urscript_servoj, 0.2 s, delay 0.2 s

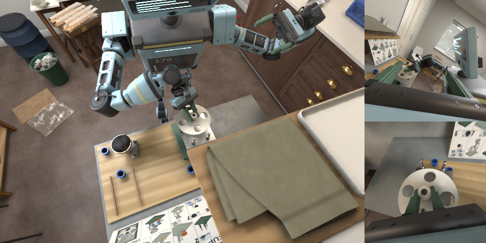R joints 106 17 -71 120 -131 91 61, 480 41 215, 57 35 -74, 54 -84 1, 25. L joints 49 64 36 119 -40 75 -2, 340 325 474, 31 -95 -7, -90 -31 31, 110. Torso joints 397. Base. Camera 849 -69 900, -46 7 -89, 17 99 0
servoj([1.8459, 0.3006, -1.2377, 2.0980, -2.2818, 1.5852, 1.0634]) # right
rq_move(196) # right
servoj([0.8607, 1.1142, 0.6214, 2.0711, -0.6991, 1.3069, -0.0324]) # left
rq_move(0) # left
set_torso([0.397])
set_base([0.000, 0.000, 0.0000])

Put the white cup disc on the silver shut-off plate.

servoj([1.8285, 0.3059, -1.2529, 2.1019, -2.3050, 1.5724, 1.0654]) # right
rq_move(254) # right
